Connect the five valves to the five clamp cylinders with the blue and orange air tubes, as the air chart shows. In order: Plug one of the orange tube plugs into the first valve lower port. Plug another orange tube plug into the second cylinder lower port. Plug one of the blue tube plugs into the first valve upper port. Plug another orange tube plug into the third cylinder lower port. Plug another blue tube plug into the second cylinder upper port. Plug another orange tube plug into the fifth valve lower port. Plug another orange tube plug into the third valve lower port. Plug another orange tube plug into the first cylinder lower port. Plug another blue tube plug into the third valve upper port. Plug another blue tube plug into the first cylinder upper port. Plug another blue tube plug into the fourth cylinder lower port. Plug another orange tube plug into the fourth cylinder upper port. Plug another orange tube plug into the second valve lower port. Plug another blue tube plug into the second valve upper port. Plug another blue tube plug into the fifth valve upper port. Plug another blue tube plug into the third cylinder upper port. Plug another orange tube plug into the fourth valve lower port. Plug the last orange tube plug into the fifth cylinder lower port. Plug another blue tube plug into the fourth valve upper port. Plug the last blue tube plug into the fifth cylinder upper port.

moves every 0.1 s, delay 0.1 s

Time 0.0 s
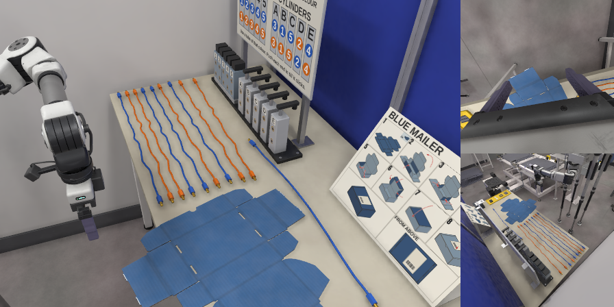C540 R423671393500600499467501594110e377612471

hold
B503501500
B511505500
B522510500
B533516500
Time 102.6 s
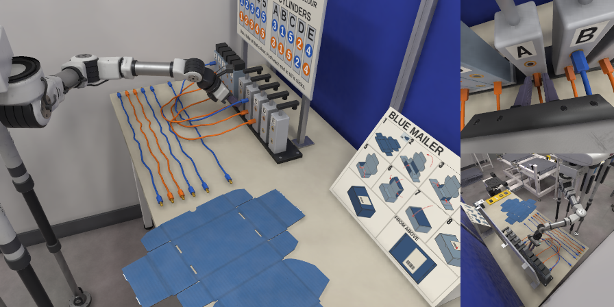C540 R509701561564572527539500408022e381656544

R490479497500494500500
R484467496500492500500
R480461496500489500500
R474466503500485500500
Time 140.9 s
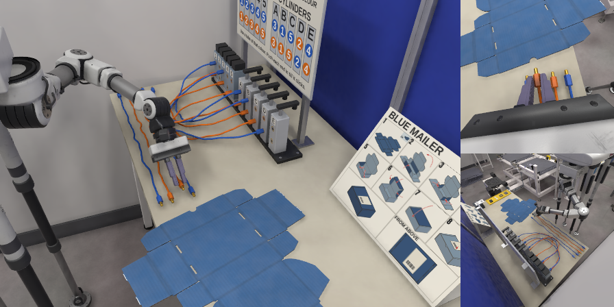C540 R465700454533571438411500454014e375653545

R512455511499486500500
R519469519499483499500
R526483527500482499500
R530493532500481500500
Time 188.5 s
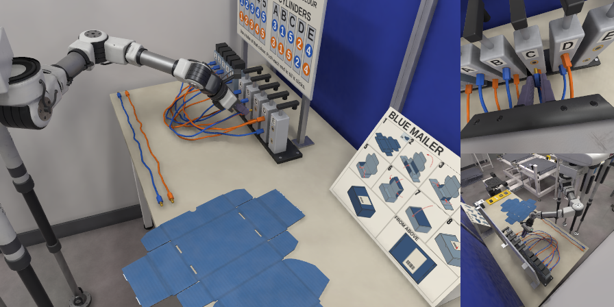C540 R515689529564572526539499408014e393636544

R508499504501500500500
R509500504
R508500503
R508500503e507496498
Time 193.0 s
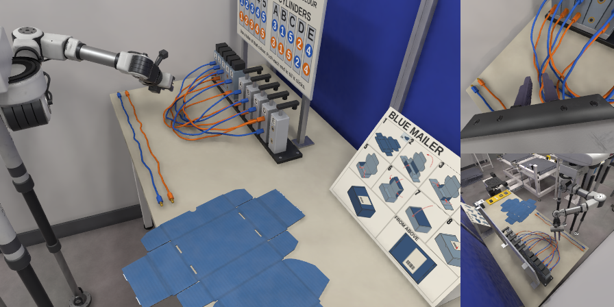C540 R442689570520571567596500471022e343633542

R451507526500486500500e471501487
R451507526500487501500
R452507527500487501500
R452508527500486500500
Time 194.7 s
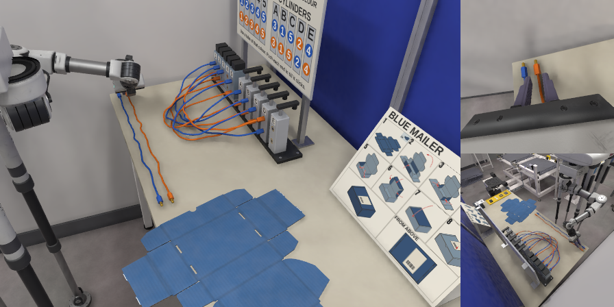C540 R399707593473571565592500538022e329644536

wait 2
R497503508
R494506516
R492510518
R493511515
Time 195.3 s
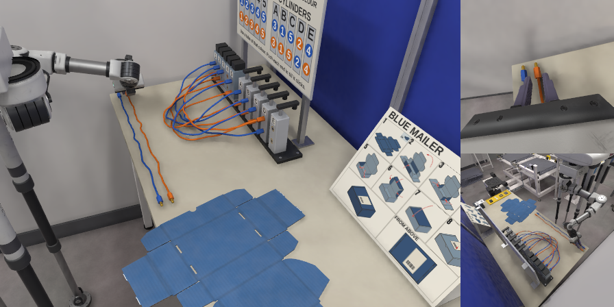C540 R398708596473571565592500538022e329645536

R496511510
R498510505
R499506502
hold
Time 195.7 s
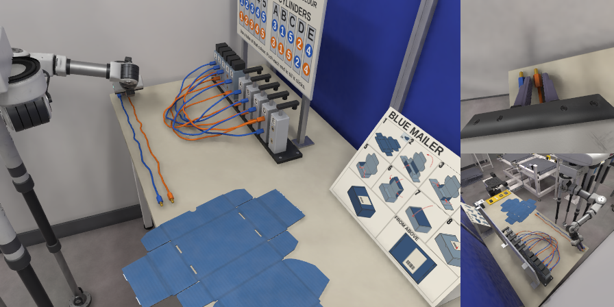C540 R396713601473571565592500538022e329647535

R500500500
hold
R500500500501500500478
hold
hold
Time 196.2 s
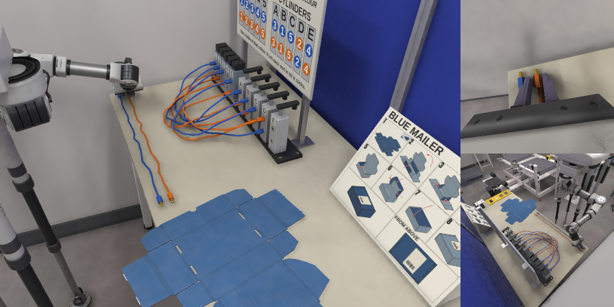C540 R396713601473571565592500538022e329647535

hold
hold
hold
hold
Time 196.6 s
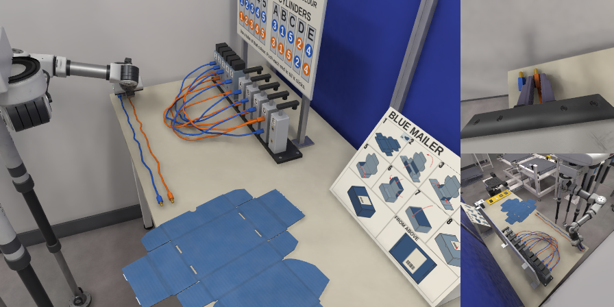C540 R396713601473570566592500538014e329647535

hold
R501488500500503500500
R501475500500505500500e491481497
R501461500499507500500e490472496
R503452500499509500500
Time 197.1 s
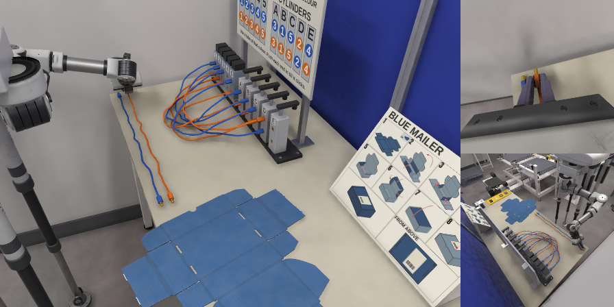C540 R396706601476570567594500534014e327643535

R511450499500513500500
R521455498500515500500
R534470497500517500500
R546485495500519500500
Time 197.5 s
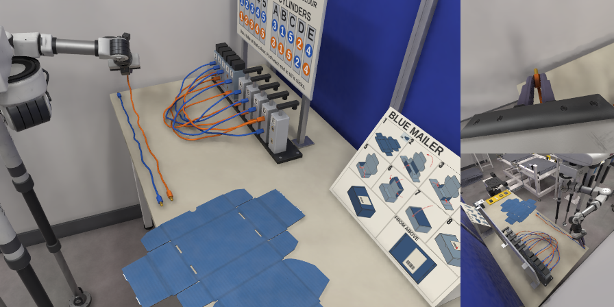C540 R402686600490571570599500515014e323631532

R552494494500519500500
R553497493499519499500
R553498493499519499500e522499511
R554497493500519500500e523497511
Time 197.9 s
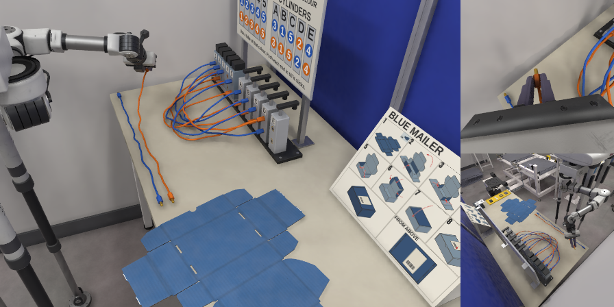C540 R424683597510571570599500486014e330630536

R554497492500520500500e522498510
R553497492500520499500
R553497492500519499500
R553497492500519500500
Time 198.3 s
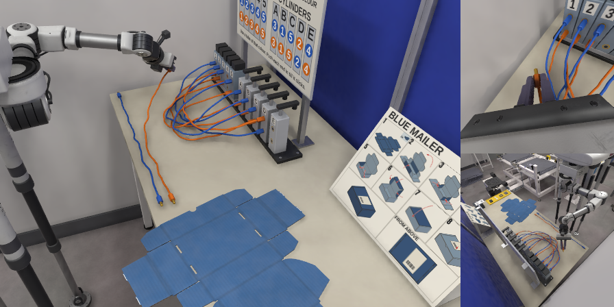C540 R448682594529571564591500458014e340629541

R553497492500519500500
R552497492500519500500
R551498492500519499500e528499506
R549501492500519499500
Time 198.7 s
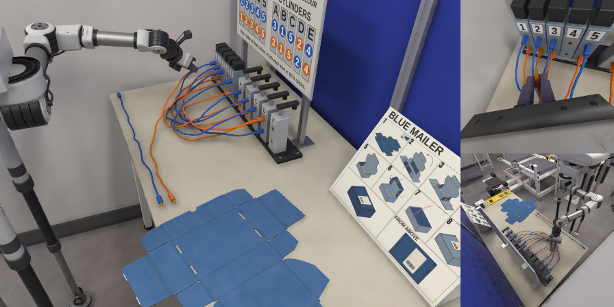C540 R471681590546571553575500434014e353630545

R540510494500518500500
R530520497500517500500
R518525500500514500500
R511527501500512500500
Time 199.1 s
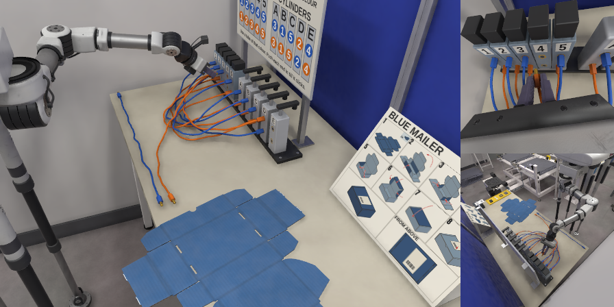C540 R486687588558571540556500417014e364633546

R508526502500510500500
R507526502499510500500
R506522502500508500500
R505517501500506500500
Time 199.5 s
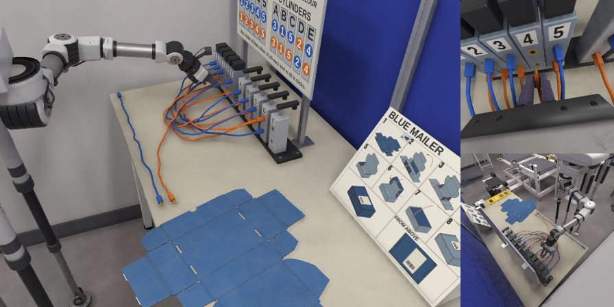C540 R490698589563571530542500409014e367640547

R502509500500504500500
R500504500
hold
hold
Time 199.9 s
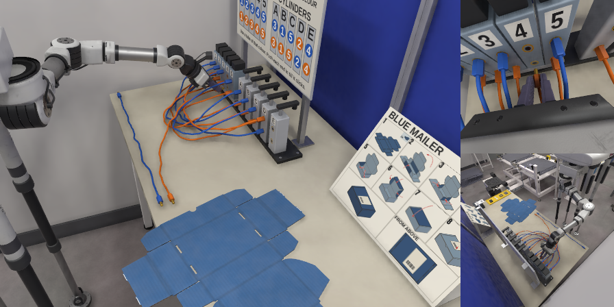C540 R491702589565571527538500407014e368643547

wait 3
R505499502500500499500
R509499504500500498500
R509499504501500498500
R508499503
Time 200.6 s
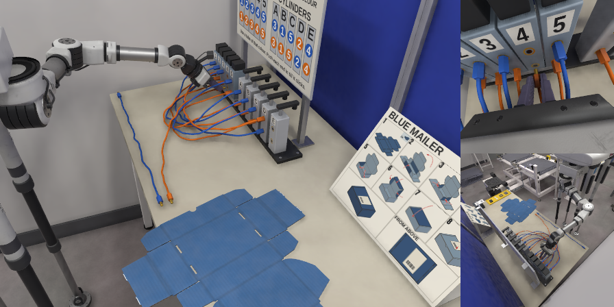C540 R493701589566570527538500408014e369644547

R508500503
R509500503
R509499504500500499500
R509499504
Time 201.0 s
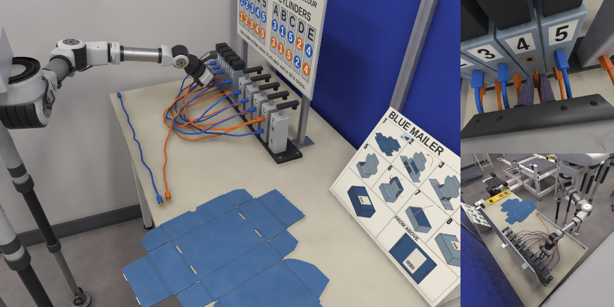C540 R496701591566570527538500408014e373644547

R509499504
R508499504
R506499503
hold
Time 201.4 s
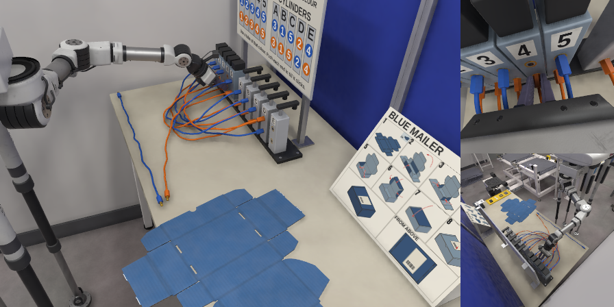C540 R497702591566571526538499407014e375645546

R503499501
R499499500
hold
R499499500
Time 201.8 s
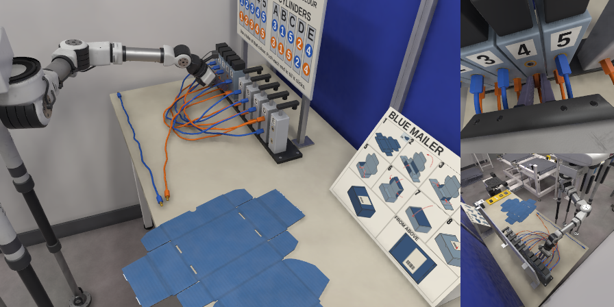C540 R497702591566570527538500407014e374645547

hold
hold
R499499500500500500515
R499499500500500500508
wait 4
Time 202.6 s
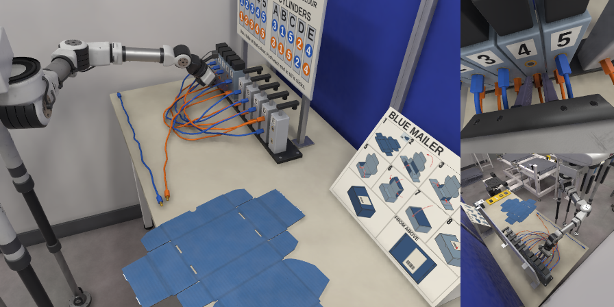C540 R497701591566570527538500407022e374645547

hold
hold
R496490497500503500500
R491478494500507500500
R485465491500510500500
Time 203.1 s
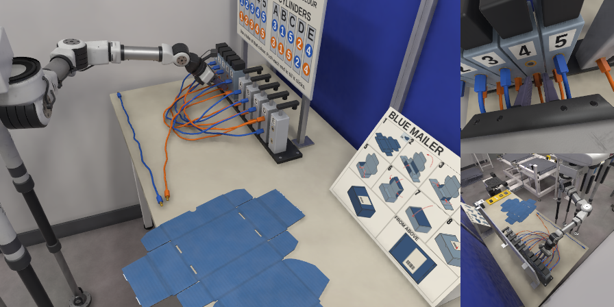C540 R496698591567570525535500406022e373644547

R482458486500513500500
R480463473500516500500
R480475459499518501500
R483490450499518501500
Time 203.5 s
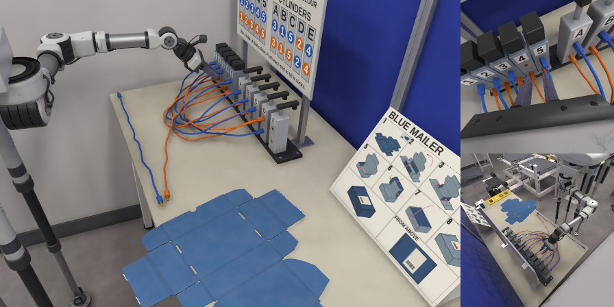C540 R488683582571569511516500401022e362639546

R486501445500518500500
R487508442500517500500
R486509441499517501500
R486508441499517501500
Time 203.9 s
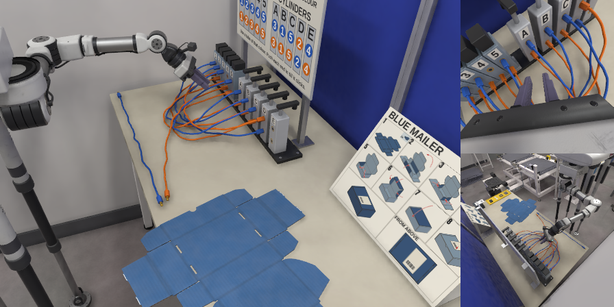C540 R481683558571570494491501400022e351641544

R486508441499517500500
R486509441499517500500
R485509441499517501500
R485508442500517501500
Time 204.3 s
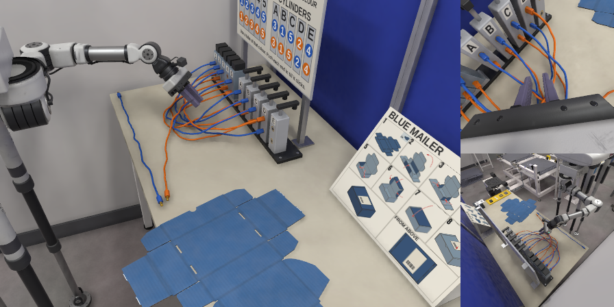C540 R475686533568570476466500406022e345645543

R485508442500517500500
R485508442499517500500
R485508443499516501500
R485508443500516501500
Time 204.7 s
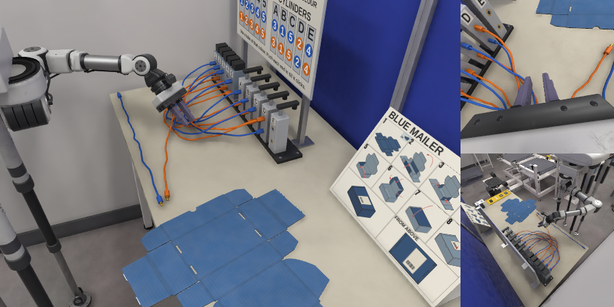C540 R468689509559570460444500417022e343649541

R484507443500517501500
R484507443499517500500
R485507444499516500500
R485508445500516501500
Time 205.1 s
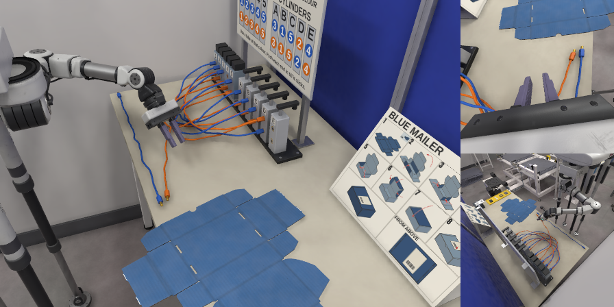C540 R461692484548570447426500433022e346651542

R485509448500517501500
R487512459500518500500
R490516472500519500500
R493519485500519500500
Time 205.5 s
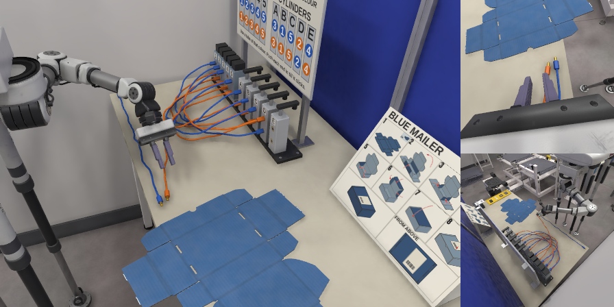C540 R455696464533571437411500454022e355653544

R496521494500519500500
R497518498499516501500
R498513500500511501500
R499507500500505500500
